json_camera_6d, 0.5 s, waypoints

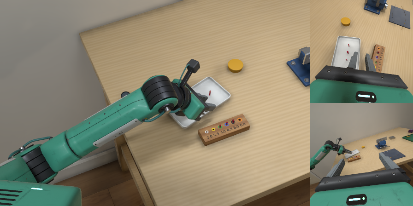R 374 139 896, -24 -63 74, 97 -18 16, 110. L 142 0 1243, 62 10 77, 55 65 -52, 25. Camera 1062, -5 -60 -80
{"right": {"position": [0.374, 0.139, 0.896], "rotation": [-0.028, -0.756, -0.654, 0.970, -0.178, 0.165], "gripper": 0.110}, "left": {"position": [0.142, 0.000, 1.243], "rotation": [0.560, -0.750, -0.353, 0.545, 0.654, -0.524], "gripper": 0.025}}

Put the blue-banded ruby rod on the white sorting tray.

{"right": {"position": [0.375, 0.139, 0.896], "rotation": [-0.029, -0.756, -0.654, 0.970, -0.179, 0.164], "gripper": 0.110}, "left": {"position": [0.186, 0.044, 1.218], "rotation": [0.587, -0.708, -0.393, 0.465, 0.691, -0.553], "gripper": 0.025}}
